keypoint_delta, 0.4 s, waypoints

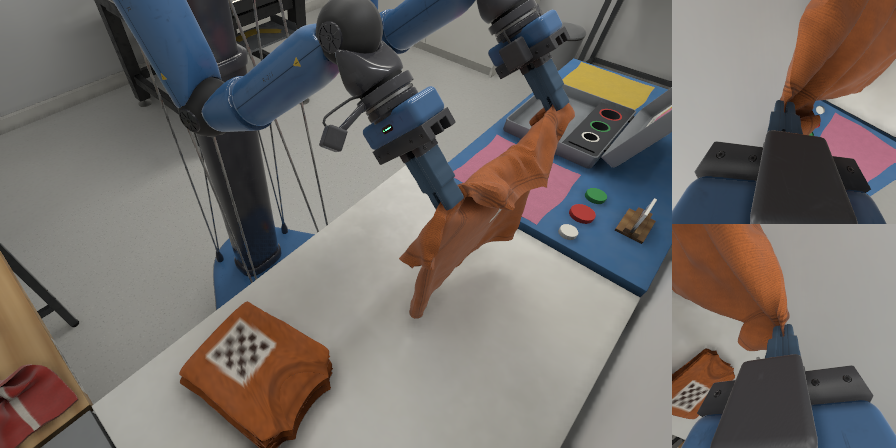R 132 344 348, 53 67 -52, 48 -75 -47, 4. L 340 344 558, 53 67 -53, -47 75 47, 3. Base. Camera 738, 0 75 66, 100 0 0

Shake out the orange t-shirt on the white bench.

R501501499498504502503497498 L501501499502496497498503501 B500500500
